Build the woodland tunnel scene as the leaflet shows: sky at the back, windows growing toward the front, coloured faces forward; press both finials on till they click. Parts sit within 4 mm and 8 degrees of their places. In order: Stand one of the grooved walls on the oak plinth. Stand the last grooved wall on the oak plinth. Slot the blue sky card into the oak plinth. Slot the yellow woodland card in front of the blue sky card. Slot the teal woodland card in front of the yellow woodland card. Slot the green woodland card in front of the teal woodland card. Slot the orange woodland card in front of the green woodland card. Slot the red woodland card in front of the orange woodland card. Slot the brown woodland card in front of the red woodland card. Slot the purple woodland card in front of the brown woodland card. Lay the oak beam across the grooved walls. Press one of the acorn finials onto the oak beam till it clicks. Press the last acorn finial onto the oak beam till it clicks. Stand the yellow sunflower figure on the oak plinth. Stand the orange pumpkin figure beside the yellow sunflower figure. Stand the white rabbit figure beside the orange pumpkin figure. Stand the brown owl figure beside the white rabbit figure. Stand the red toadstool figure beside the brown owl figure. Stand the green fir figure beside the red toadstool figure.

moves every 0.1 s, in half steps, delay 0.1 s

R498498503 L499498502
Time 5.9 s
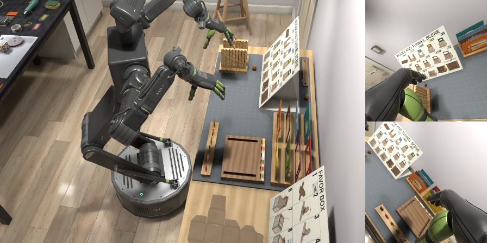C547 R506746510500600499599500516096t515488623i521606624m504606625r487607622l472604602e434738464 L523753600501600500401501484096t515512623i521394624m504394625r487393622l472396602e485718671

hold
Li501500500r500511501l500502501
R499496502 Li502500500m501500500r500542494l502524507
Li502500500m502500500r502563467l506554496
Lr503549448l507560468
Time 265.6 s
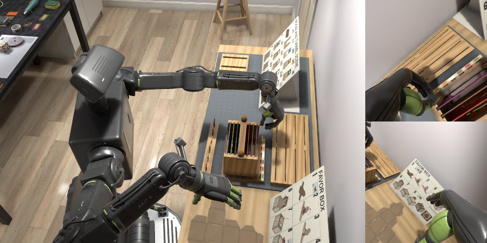C547 R509736391500600499600500507096t515488623i521606624m504606625r487607622l472604602e425703344 L567787511458591507412458521007t515464624i524443625m506442626r490459565l479461558e495745537

L456422515497498490500e484500578
L446446519497498490500
L437458521497500490500t500501500
L424472521496500485500
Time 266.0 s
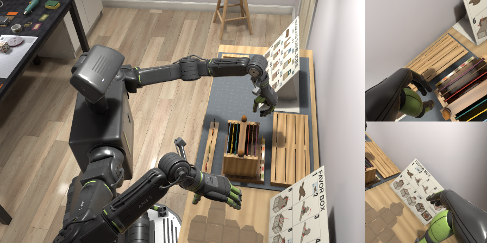C547 R509736391500600499600500508096t515488623i521606624m504606625r487607622l472604602e425703344 L557773515466594506408466520016t515469625i524438625m506437626r490459565l479461559e490747554

L413484527496498482500
L400492530496498479500
L389494535495498476500
L381504536495498476500
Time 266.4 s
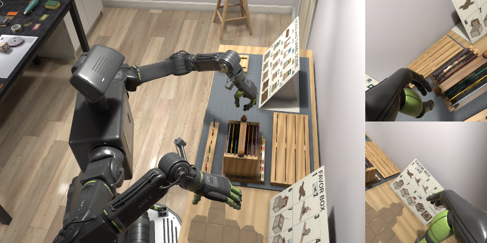C547 R509736391500600499600500507096t515488623i521606624m504606625r487607622l472604602e425703344 L537771521483598504403483519016t515468625i524438625m506437626r490459566l479461559e477756574

L380520538495500476500
L393548533496500479500
L423582523496500485500
L453608513498500493500
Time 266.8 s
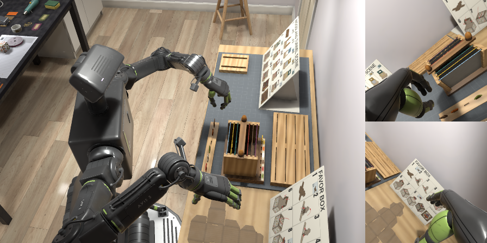C547 R508736392500600499600500508096t515488623i521606624m504606625r487607622l472604602e425703344 L517781527500600502402499519016t515468625i524438625m506437626r490459566l479461559e454763590

L478614506498500499500
L492604501
L497580500
L497552500
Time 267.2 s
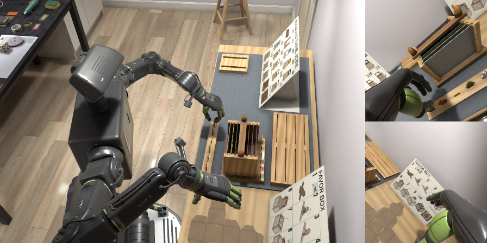C547 R509736391500600499600500507096t515488623i521606624m504606625r487607622l472604602e425703344 L514803528500600501402500519016t515468625i524438625m506437626r490459566l479461559e444770592

L497522500
hold
hold
L497514500
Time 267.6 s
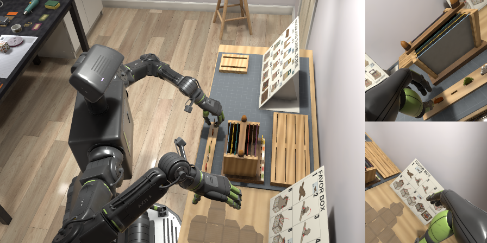C547 R509736391500600499600500507096t515488623i521606624m504606625r487607622l472604602e425703344 L514806528500600501402500519016t515468625i524438625m506437626r490459566l479461559e443771592

L497530500500500497500t500498500m500501500
L497536500t500499500i500502500m500502500
L497532500
L497530500
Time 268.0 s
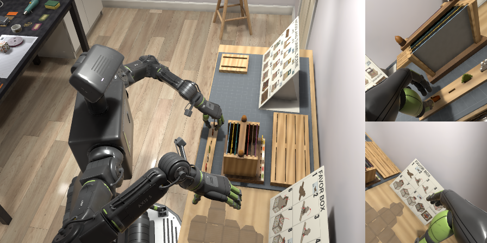C547 R509736391500600499600500507096t515488623i521606624m504606625r487607622l472604602e425703344 L514814528501600501402501519013t515467625i524439625m506439626r490459566l479461559e441773591

L497528500e496504499
L497518500
L499504502500500500500
hold
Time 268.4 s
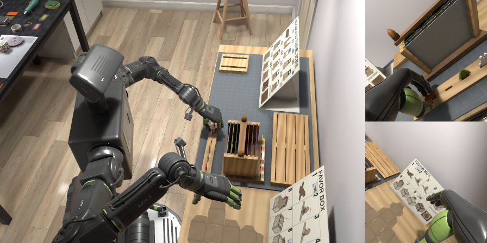C547 R509736391500600499600500507096t515488623i521606624m504606625r487607622l472604602e425703344 L514817528501600501402501519013t515467625i524440625m506439626r490459566l479461559e440774591

Lt500494500i500505500m500506500
hold
Lt500494500i500505500m500506500
Lt500494500i500505500m500506500
Li500505500
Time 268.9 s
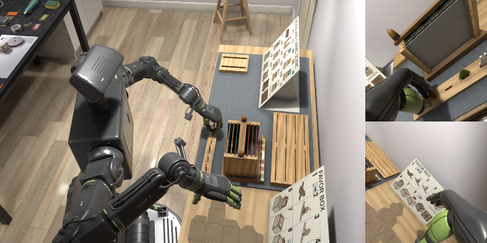C547 R509736391500600499600500507096t515488623i521606624m504606625r487607622l472604602e425703344 L514817528501600501402501519001t515461625i524445626m506446626r490459566l479461559e440774591

Lt501495498i499502499m500502498
L497500500t501494497r500500498l500500498
Lm500502498r500500497
Ll500500497
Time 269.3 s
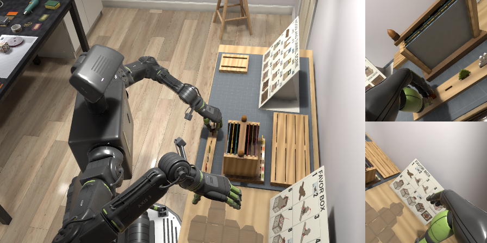C547 R509736391500600499600500507096t515488623i521606624m504606625r487607622l472604602e425703344 L514817528501600501402501519000t515461624i524445626m506446625r490459564l479461558e440774591

L497496500t500496499r500500497
L497488500
L499476502
L499464502
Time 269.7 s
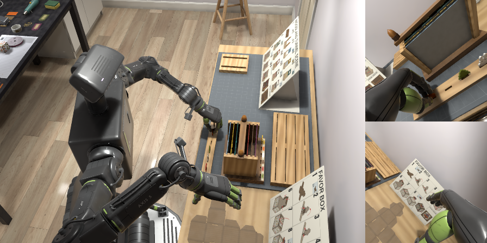C547 R509736391500600499600500507096t515488623i521606624m504606625r487607622l472604602e425703344 L514816528501600500402501519000t515461625i524445625m507446625r490459561l479461556e440773592

L500450500
L502424501l500499499
L502396501
L504380498
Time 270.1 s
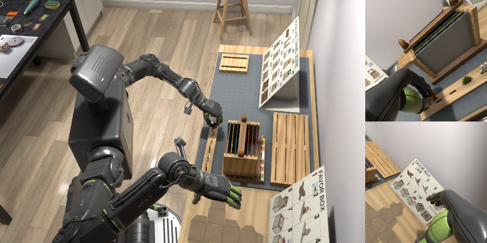C547 R509736391500600499600500507096t515488623i521606624m504606625r487607622l472604602e425703344 L514803528501600501402501519000t515461625i524445625m507446625r490459561l478460555e444769592

L512374494502500501500
L533382482505502506500
L558398469508502509500
L586424454513502510500e621458418
